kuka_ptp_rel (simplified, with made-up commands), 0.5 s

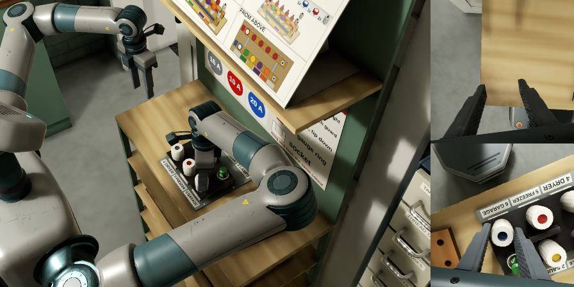R joints 108 20 -106 113 -75 73 122, 493 -16 70, -5 4 -100, 56 83 0, 40. L joints 97 62 -85 115 -83 98 -117, 528 355 116, 1 0 -100, 16 -99 0, 56. Torso joints 635. Base. Camera 54 -696 1202, 37 52 -77, 81 -59 -1

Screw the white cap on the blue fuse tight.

R: PTP_REL {A1 -1.23, A2 0.20, A3 1.48, A4 -0.07, A5 -0.69, A6 1.44, A7 -14.10}
R: GRIP(47.4)
L: PTP_REL {A1 -0.01, A2 0.06, A3 0.01, A4 0.04, A5 -0.01, A6 -0.02, A7 -0.02}
